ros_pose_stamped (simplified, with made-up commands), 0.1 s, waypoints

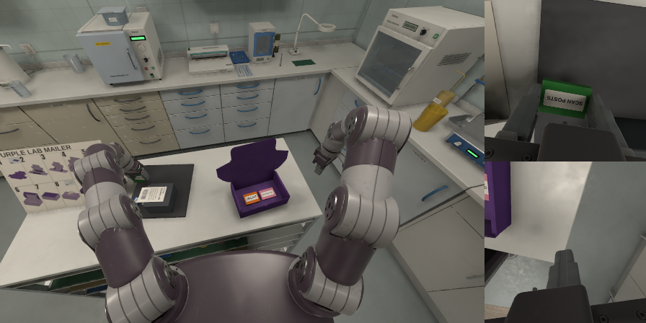R 465 -368 182, 1 0 -100, 56 -83 1, 0. L 563 462 74, 15 -1 -99, -10 -99 -1, 58. Base. Camera 19 -5 820, 63 -4 -77, -7 -100 0
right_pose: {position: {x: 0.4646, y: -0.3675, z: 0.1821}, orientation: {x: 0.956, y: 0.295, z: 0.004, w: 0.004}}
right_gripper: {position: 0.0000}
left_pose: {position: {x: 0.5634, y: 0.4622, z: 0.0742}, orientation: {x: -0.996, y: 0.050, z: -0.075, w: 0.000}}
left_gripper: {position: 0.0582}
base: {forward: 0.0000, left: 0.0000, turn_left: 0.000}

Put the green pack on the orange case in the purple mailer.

right_pose: {position: {x: 0.4653, y: -0.3669, z: 0.1820}, orientation: {x: 0.956, y: 0.295, z: 0.004, w: 0.003}}
left_pose: {position: {x: 0.5613, y: 0.4601, z: 0.0847}, orientation: {x: -0.996, y: 0.051, z: -0.074, w: 0.000}}
left_gripper: {position: 0.0487}
base: {forward: 0.0000, left: -0.0001, turn_left: 0.000}
